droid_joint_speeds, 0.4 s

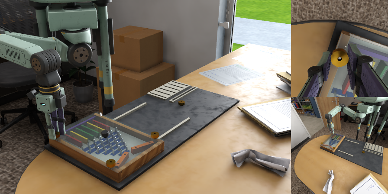R joints 70 109 -86 111 -71 86 164, 667 -95 77, 0 0 -100, -84 54 0, 25. Torso joints 529. Base. Camera 1732 -3 668, -89 18 -42, 21 98 -1

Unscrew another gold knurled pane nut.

[0.00, -0.15, 0.10, 0.00, -0.10, 0.13, -1.45, 0.84, 0.000, 0.000, 0.000, 0.000]
